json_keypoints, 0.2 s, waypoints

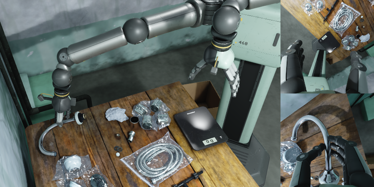R 623 -676 80, 20 -9 -97, -88 -45 -14, 11, tips 0 -14 144, 23 10 146, 0 15 147, -23 11 146. L 476 -97 408, 0 0 -100, 0 -100 0, 126, tips 0 76 145, 23 -74 147, 0 -74 147, -23 -74 147. Camera 1275 13 1111, -65 -31 -70, -42 91 -1
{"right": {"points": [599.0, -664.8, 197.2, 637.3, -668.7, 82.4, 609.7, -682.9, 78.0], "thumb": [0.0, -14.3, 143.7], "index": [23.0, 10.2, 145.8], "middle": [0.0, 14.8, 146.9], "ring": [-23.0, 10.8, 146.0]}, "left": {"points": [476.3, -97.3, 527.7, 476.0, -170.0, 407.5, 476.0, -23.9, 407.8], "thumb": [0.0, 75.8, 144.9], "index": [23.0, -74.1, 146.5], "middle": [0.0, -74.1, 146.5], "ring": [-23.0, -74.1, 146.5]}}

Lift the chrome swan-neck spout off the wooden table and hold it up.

{"right": {"points": [599.1, -665.3, 200.8, 632.7, -671.4, 85.3, 615.1, -680.4, 82.4], "thumb": [0.0, 5.9, 133.7], "index": [23.0, 1.4, 142.4], "middle": [0.0, -4.2, 137.9], "ring": [-23.0, 0.0, 141.2]}, "left": {"points": [476.0, -98.1, 525.8, 475.9, -171.0, 405.7, 475.8, -24.9, 405.9], "thumb": [0.0, 73.7, 144.9], "index": [23.0, -72.1, 146.5], "middle": [0.0, -72.1, 146.5], "ring": [-23.0, -72.1, 146.5]}}
